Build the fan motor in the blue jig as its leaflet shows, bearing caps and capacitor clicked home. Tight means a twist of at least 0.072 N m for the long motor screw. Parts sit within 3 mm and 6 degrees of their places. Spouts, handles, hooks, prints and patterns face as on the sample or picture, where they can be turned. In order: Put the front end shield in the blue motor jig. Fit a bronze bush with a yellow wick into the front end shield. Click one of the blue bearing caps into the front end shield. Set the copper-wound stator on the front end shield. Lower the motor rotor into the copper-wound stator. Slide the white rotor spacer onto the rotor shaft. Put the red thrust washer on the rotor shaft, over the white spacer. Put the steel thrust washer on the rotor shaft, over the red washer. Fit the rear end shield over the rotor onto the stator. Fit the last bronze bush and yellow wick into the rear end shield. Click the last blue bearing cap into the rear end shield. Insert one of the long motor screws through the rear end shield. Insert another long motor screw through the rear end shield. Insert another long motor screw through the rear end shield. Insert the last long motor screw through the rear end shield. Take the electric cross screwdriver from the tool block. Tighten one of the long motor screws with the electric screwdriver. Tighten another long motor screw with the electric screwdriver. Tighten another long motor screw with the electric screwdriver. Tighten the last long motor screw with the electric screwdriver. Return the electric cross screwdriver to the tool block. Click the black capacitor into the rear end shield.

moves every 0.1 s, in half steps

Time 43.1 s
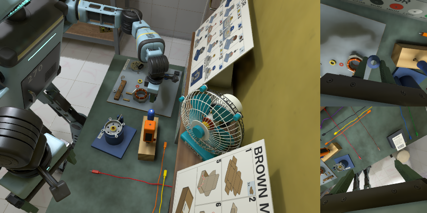C554 R454633288501600499455500411110e385614295 L511708414496600501481501402034e481655483

L431456429502510506500e497482442
L426484422502510506500e491494436
L422498418502508506500e487500429
L422508418502508504500e483506427
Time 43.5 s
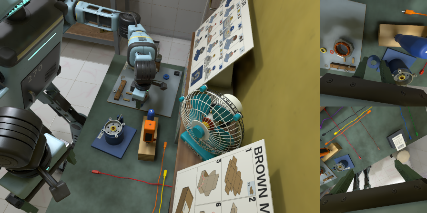C554 R454634288501600499455500411110e385614295 L495703397491600503474501404034e480653469

L422512418500508504500e479510427
L422512418500508504500e474508425
L424514420500508506500e468508424
L437516433500508504500
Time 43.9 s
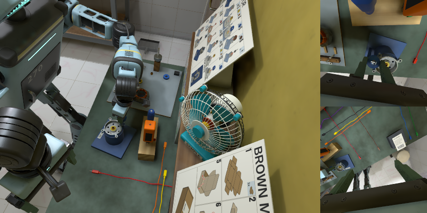C554 R454634288500600499455500411110e385614295 L478706379488599505468501405034e474655452

L454516450500506502500
L473516473500504502500
L490512490
L498508498
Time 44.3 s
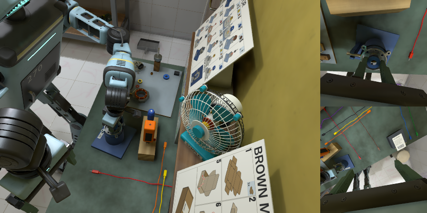C554 R454634288500600500455500411110e385614295 L472709372487599505465501406034e470656445

hold
hold
hold
L500504502
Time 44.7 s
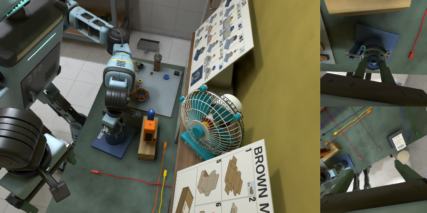C554 R454634288500600500455500411110e385614295 L472709372487599505465500406034e470657445

L500508502
L500510500
L500508500
L500508500
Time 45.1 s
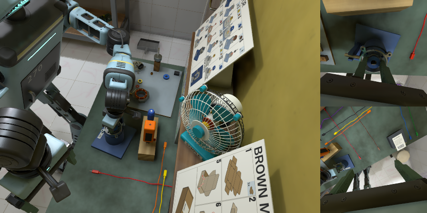C554 R454634288500600500455500411110e385614295 L472711372487599505465500406034e470658445

L500506500
L498504500
L496502502
hold
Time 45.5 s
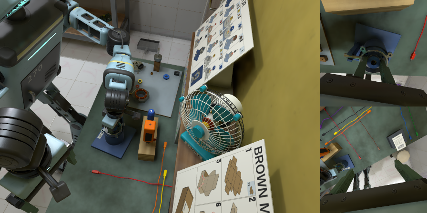C554 R454634288500600500455500411110e385614295 L471712372487599505465500406034e470658446

L498502500
L498502500496500494500
L500502500495500486500
L500502500493500484500
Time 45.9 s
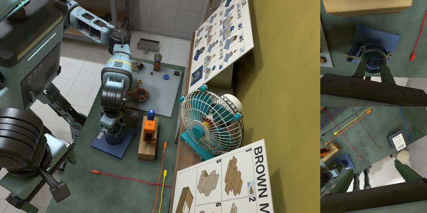C554 R454634288500600500455500411110e385614295 L471712372494600503465501406034e471658447

L500502500493500486500
L500502500496500490500
L502502500
hold
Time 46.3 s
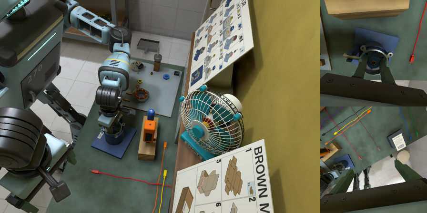C554 R454634288500600500455500411110e385614295 L471713372500600501465501406034e472658449

hold
hold
L500510500
L500520500
L500524500
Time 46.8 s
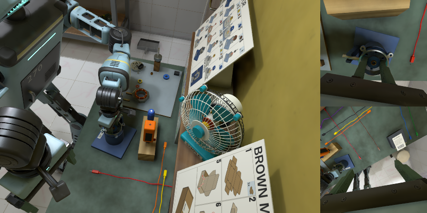C554 R454633288501600499455500411110e385614295 L471714372500600500465500406034e472658449

L500532500
L500534500
hold
hold
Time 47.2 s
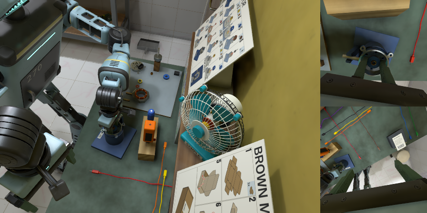C554 R454634289500600499455500411110e385614295 L471714372500600500465500406034e471659448

hold
L500526500e502506502
L500518500
L500510500
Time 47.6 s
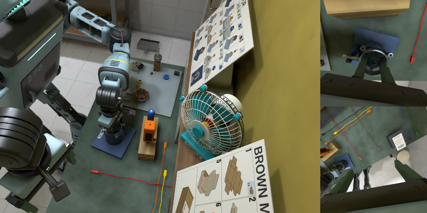C554 R454634289500600499455500411110e386614295 L471714372500600500465500406034e472658448

L500502500500500500510
L500502500500500500509
hold
hold
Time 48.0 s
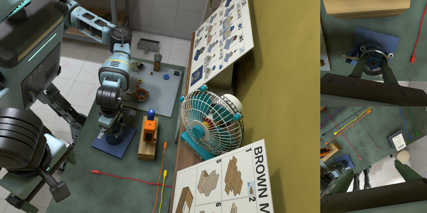C554 R454634288500600500455500411110e385614295 L471714372500600500465501406043e472658449

hold
L500500500
hold
hold
L500480500
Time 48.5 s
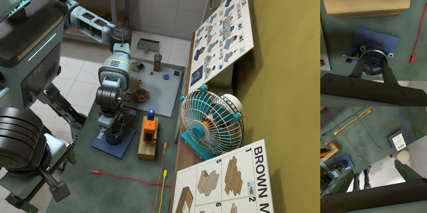C554 R454634288500600499455500411110e385614295 L471713372500600501465501406043e472658449

L502456500500502500500
L502428502500504500500
L504410508500506500500
L513406529500508500500e513446525
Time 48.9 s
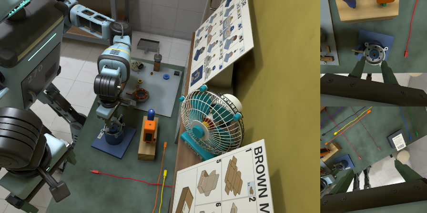C554 R454634288501600500455500411110e385614295 L472697373500600500461500408043e473651449

L524422551500510500500
L535466574500510502500
L540510590502508502504
L542540594502508500500
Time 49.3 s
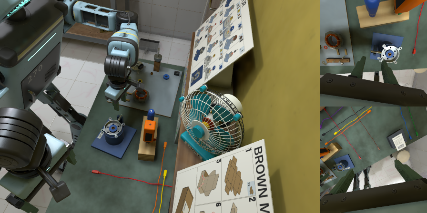C554 R454634288500600500455500411110e385614295 L479692390500600500455500411047e478647464

L540554590500506500513e520528591
L538560588500506500500e514528591
L538558586502506500507
L540560588502506500500
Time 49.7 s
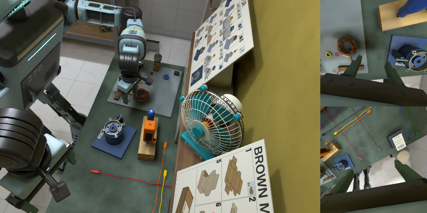C554 R454634288500600500455500411110e385614295 L488704410500600500451500413063e481654484

L538556586500506500508
L538560586500506500500
L536558582500506500507
L531552568500506500500e487516561
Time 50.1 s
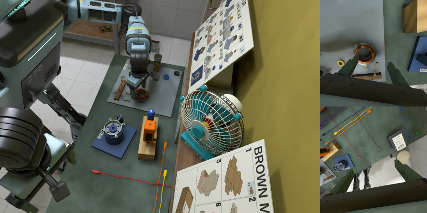C554 R454634288501600500455500411110e385614295 L496717428500600500447500415078e479660502

L522542549502504500513e490508540
L511530529
L504518510
L502508500500500500500
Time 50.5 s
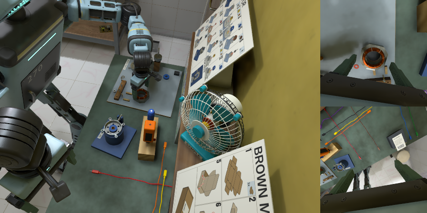C554 R454634288500600500455500411110e385614295 L498723434500600501446501416091e478662507

hold
hold
hold
L500512500
L500526500
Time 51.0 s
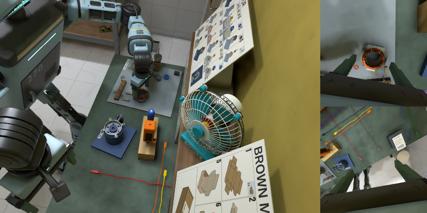C554 R454634288500600500455500411110e385614295 L498724433500600501446501416091e478663507

L500534500
L500532500
L500526500
L500516500
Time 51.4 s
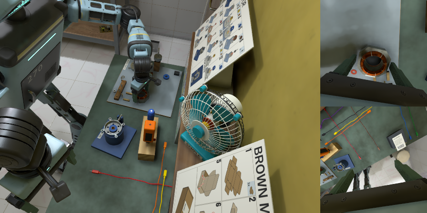C554 R454634288500600500455500411110e385614295 L498730434500600501446501416091e477666506

hold
hold
L500500500500500500482
hold
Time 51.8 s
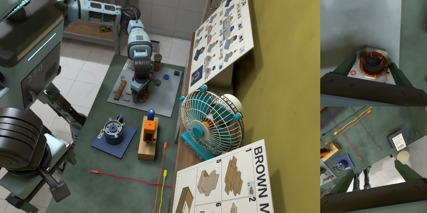C554 R454634288500600500455500411110e385614295 L498731433500600501446501416086e477666506

hold
hold
hold
L500500500500500500493
L500500500500500500504
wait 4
L500480500
L500458498500498500500
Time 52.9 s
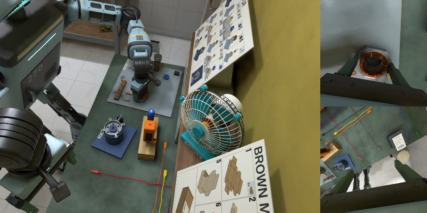C554 R454634288500600500455500411110e385614295 L498731434499600501446501416078e477666507

L497426486498494500500
L489404473500492500500e511456482
L478404451500492500500e516454461
L471418433500492500500e515462441
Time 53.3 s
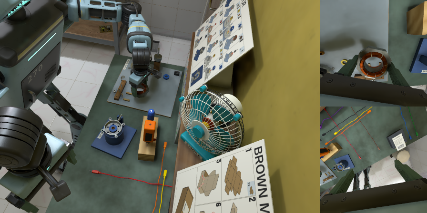C554 R454633289500600499455500411110e385614295 L496713428500600500450500413078e480658502

L462446416500492500500e512476422
L460460406500492500500e508482412
L455480404500492500500e502492406
L455484400498492500500e495494404
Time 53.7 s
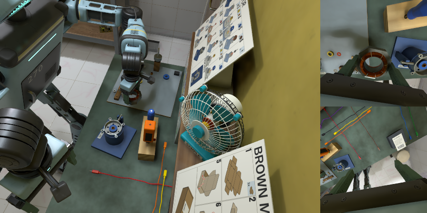C554 R454634288500600500455500411110e386614295 L487705408499600501456501410078e481655484

L455486398498494500500e489492401
L455490400500494500500e483494401
L455492402500494500500e475494401
L457490404500494498500e468492406
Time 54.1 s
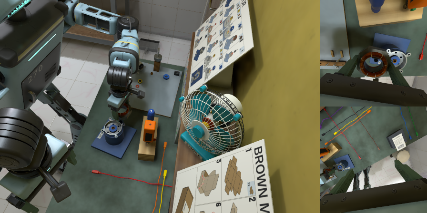C554 R454634288500600499455500411110e385614295 L478703386499600501460501408078e478653462

L464496420498494498500e470494422
L473504441498496500500e475500443
L487504469500498500500e485502469
L494508490500498500500e494504490
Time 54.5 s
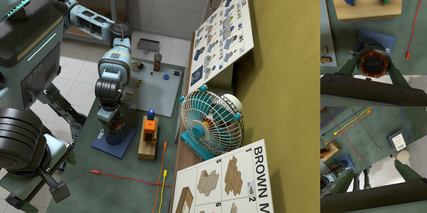C554 R454634288500600500455500411110e385614295 L471704372500600501463501407078e472653448

Le500502500
hold
hold
hold
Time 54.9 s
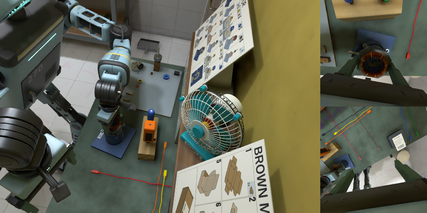C554 R454634288500600500455500411110e385614295 L471705372500600501464501407078e472654448

L498502500
L498506500
L498510502
L498510502
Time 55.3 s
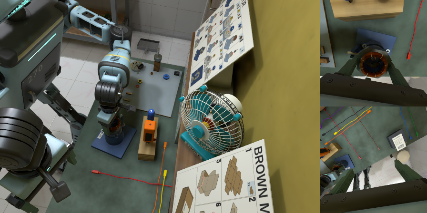C554 R454634288500600500455500411110e385614295 L471707372500600501464501407078e472655449

L500510500
L500508500500502500500
hold
hold
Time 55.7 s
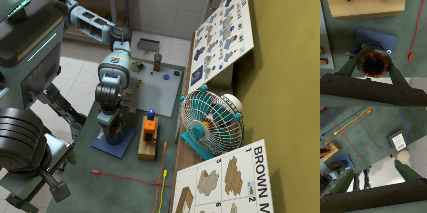C554 R454634288500600500455500411110e385614295 L471709372500600501463501407078e472656449

L500502500500500500510
hold
hold
hold
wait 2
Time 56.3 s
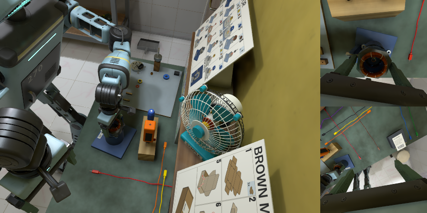C554 R454634288500600500455500411110e385614295 L471709372500600501463501407088e472656448

L500480500
L502458502
L507436514
L513422531e515456527
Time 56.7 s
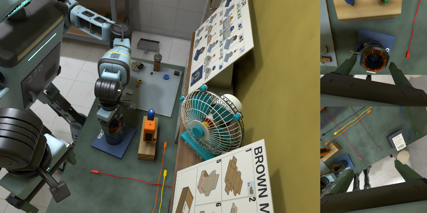C554 R454634288500600500455500411110e385614295 L472701373500600501463501407088e473652449

L525428561e525460557
L536450586500500502497e532476582
L541474600e531492596
L543488606502500500495e525500599
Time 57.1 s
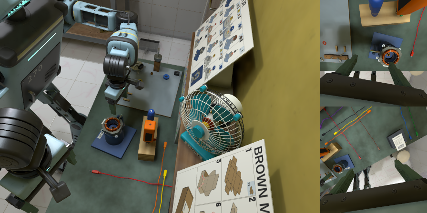C554 R454634288500600500455500411110e385614295 L478689390499600500463500407085e479647466

L545496608e519504605
L545500606500500500493e513506605
L543500606e505506602
L543500606502498500494e497504600
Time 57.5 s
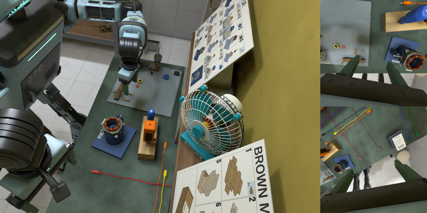C554 R454634288500600500455500411110e385614295 L488689414500600500463500407073e482648489

L545500606e491502596
L545502606502500500493e485504595
L545502606e480504593
L543500606500500500493e474502587
